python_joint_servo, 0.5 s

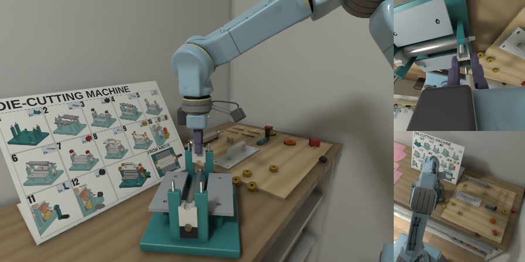R joints 14 28 37 97 -39 72 -25, 550 102 133, 0 0 -100, 56 -83 0, 19. Torso joints 453. Base. Camera 227 464 336, 64 -70 -32, -75 -66 -3
arm.servo_j([0.252, 0.495, 0.652, 1.686, -0.688, 1.264, -0.441])
arm.gripper.move(0.019)
torso.move(0.453)
base.move(0.000, 0.000, 0.000)

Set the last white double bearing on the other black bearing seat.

arm.servo_j([0.247, 0.508, 0.645, 1.707, -0.686, 1.223, -0.417])
arm.gripper.move(0.013)
